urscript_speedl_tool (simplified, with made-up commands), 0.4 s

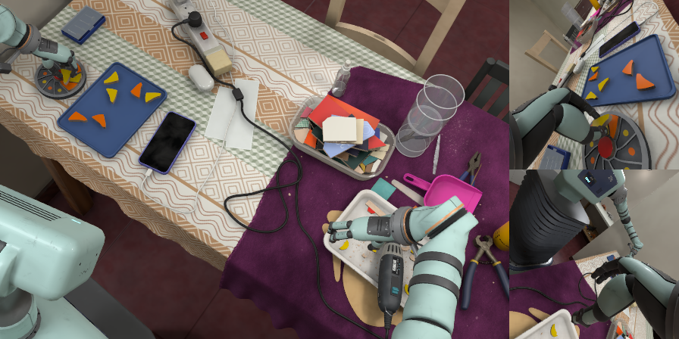R 247 982 335, -9 99 8, -97 -11 21, 61, tips 12 3 105, 18 76 105, 3 76 105. L -370 1111 775, 0 100 1, -99 0 -15, 6, tips 13 -27 104, 13 -54 105, 5 -37 57. Base. Camera 1155, 6 90 44, 100 -7 0

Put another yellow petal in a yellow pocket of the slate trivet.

right: speedl(in_tool([0.001, -0.003, 0.001, 0.00, 0.00, 0.00]), a=5)
right: rq_move(61)
right: set_thumb([0.000, 0.000, 0.000])
right: set_index([0.000, 0.000, 0.000])
right: set_middle([0.000, 0.000, 0.000])
left: speedl(in_tool([-0.021, -0.002, -0.001, 0.09, -0.02, 0.11]), a=5)
left: rq_move(255)
left: set_thumb([0.000, 0.000, 0.000])
left: set_index([0.000, 0.000, 0.000])
left: set_middle([0.000, 0.000, 0.000])
set_base([0.000, 0.000, 0.000])
